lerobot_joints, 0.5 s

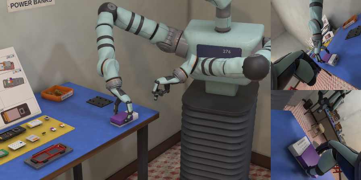R joints -37 129 25 114 -31 23 89, 468 -307 846, 22 -8 -97, 32 95 -1, 48, tips 13 8 105, 17 69 105, 3 69 105. L joints 108 17 -86 118 50 -90 124, 384 -193 908, 30 -29 -91, -66 62 -42, 0, tips 18 -37 67, 15 -38 104, 5 -36 62. Torso joints 157. Base. Camera 1739 283 1529, -86 -36 -38, -38 92 -1
{"right_j1.pos": -37.2, "right_j2.pos": 128.7, "right_j3.pos": 25.3, "right_j4.pos": 113.6, "right_j5.pos": -30.7, "right_j6.pos": 22.6, "right_j7.pos": 89.3, "right_grip.pos": 60, "right_thumb_x.pos": 12.9, "right_thumb_y.pos": 7.7, "right_thumb_z.pos": 104.6, "right_index_x.pos": 16.9, "right_index_y.pos": 68.5, "right_index_z.pos": 105.1, "right_middle_x.pos": 3.1, "right_middle_y.pos": 68.8, "right_middle_z.pos": 105.1, "left_j1.pos": 107.7, "left_j2.pos": 17.1, "left_j3.pos": -85.7, "left_j4.pos": 118.5, "left_j5.pos": 49.6, "left_j6.pos": -90.4, "left_j7.pos": 123.6, "left_grip.pos": 0, "left_thumb_x.pos": 18.0, "left_thumb_y.pos": -36.9, "left_thumb_z.pos": 67.5, "left_index_x.pos": 15.0, "left_index_y.pos": -37.6, "left_index_z.pos": 103.7, "left_middle_x.pos": 5.2, "left_middle_y.pos": -36.2, "left_middle_z.pos": 62.4, "t1.pos": 157.4, "forward.pos": 0.0, "left.pos": 0.0, "turn_left.pos": 0.0}

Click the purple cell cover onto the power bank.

{"right_j1.pos": -43.7, "right_j2.pos": 129.5, "right_j3.pos": 29.3, "right_j4.pos": 112.2, "right_j5.pos": -27.9, "right_j6.pos": 20.7, "right_j7.pos": 86.3, "right_grip.pos": 42, "right_thumb_x.pos": 15.8, "right_thumb_y.pos": 44.5, "right_thumb_z.pos": 95.4, "right_index_x.pos": 16.7, "right_index_y.pos": 44.2, "right_index_z.pos": 99.4, "right_middle_x.pos": 3.5, "right_middle_y.pos": 55.7, "right_middle_z.pos": 102.3, "left_j1.pos": 107.7, "left_j2.pos": 17.1, "left_j3.pos": -85.7, "left_j4.pos": 118.0, "left_j5.pos": 49.5, "left_j6.pos": -89.8, "left_j7.pos": 123.2, "left_grip.pos": 0, "left_thumb_x.pos": 18.0, "left_thumb_y.pos": -37.4, "left_thumb_z.pos": 67.6, "left_index_x.pos": 15.1, "left_index_y.pos": -38.3, "left_index_z.pos": 104.3, "left_middle_x.pos": 5.2, "left_middle_y.pos": -36.3, "left_middle_z.pos": 62.4, "t1.pos": 157.1, "forward.pos": 0.0, "left.pos": 0.0, "turn_left.pos": 0.0}
